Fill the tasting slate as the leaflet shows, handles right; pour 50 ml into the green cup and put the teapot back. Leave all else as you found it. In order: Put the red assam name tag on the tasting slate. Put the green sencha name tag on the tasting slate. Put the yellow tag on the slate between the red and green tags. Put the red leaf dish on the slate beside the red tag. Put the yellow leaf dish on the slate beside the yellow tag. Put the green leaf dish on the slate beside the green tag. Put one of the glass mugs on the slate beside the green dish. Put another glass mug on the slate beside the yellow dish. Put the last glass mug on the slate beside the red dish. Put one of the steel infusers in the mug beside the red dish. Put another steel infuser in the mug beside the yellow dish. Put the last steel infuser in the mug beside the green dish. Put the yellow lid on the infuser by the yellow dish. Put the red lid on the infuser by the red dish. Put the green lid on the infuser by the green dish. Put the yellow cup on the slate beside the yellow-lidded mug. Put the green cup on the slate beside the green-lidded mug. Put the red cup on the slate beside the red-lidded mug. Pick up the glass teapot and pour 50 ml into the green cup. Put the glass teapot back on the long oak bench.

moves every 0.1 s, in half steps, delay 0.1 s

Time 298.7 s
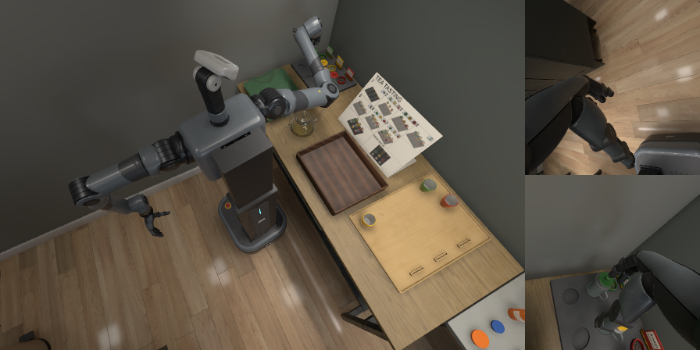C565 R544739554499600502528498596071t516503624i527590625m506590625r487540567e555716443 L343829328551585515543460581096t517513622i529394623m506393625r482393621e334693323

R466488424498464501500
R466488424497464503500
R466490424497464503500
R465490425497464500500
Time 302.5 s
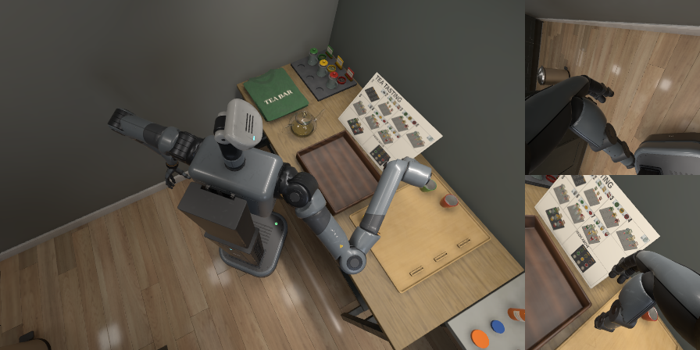C565 R623734351500600501563499578071t516503624i527590625m506590625r487540567e555724266 L360829393541585467591460512096t517513622i529394623m506393625r482393621e351693399

B486501461
R499498504 L498500500 B489501468
B493501477
R501500504 B496501486
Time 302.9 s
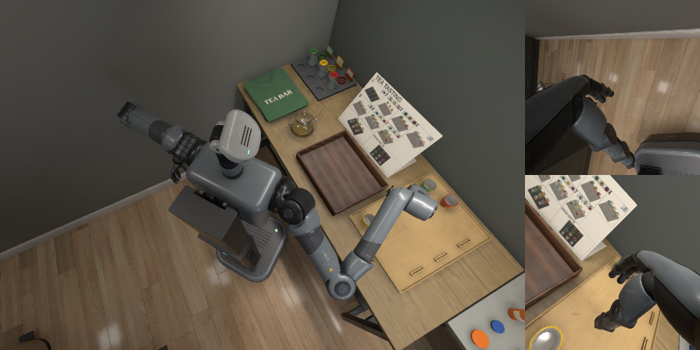C565 R622734328500600501571499571071t517503624i527590625m506590625r487540567e546723252 L365829398537585463592460501096t517513622i529394623m506393625r482393621e356693405

R501502504 L500500500
hold
R500500502
hold
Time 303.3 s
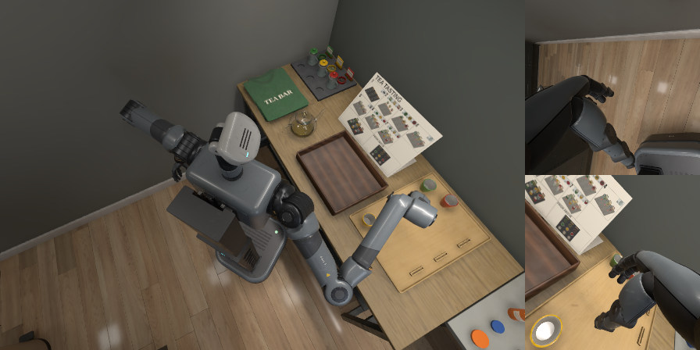C565 R622734325500600501572499570071t517503624i527590625m506590625r487540567e546723251 L366829399537585462592460500096t517513622i529394623m506393625r482393621e357693405

hold
R491510498500494500500 B500500500
R483522497500488500500
R473536495500480500500
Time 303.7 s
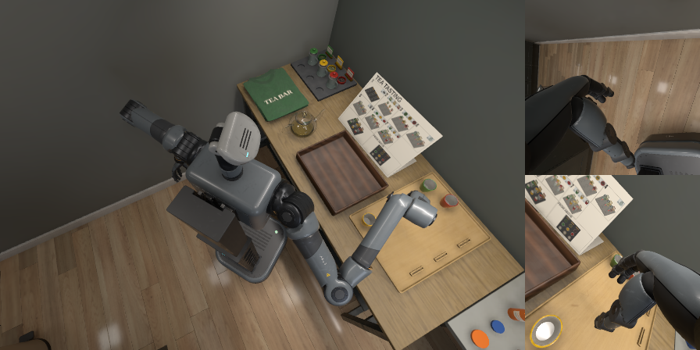C565 R621735325500600501570500572071t517503624i527590625m506590625r487540567e544724250 L366829399537585462592460500096t517513622i529394623m506393625r482393621e357693405

R466546495500474500500
R458556494500470500500
R452564493500466500500
R451566491500464502500
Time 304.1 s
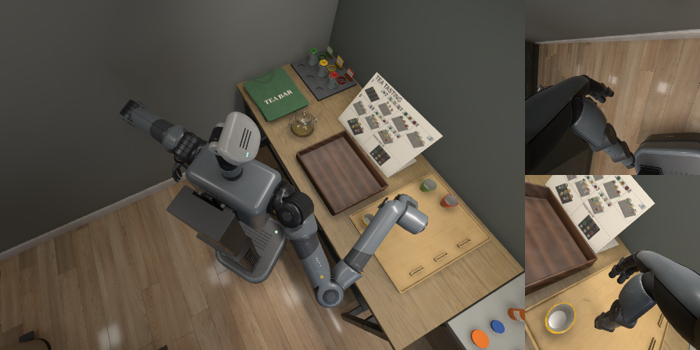C565 R613746324500600501554499584071t517503624i527590625m506590625r487540567e535728248 L366829399537585462592460500096t517513622i529394623m506393625r482393621e357693405

R454564493500466502500
R460562494500472500500
R471558496500478500500
R483548497
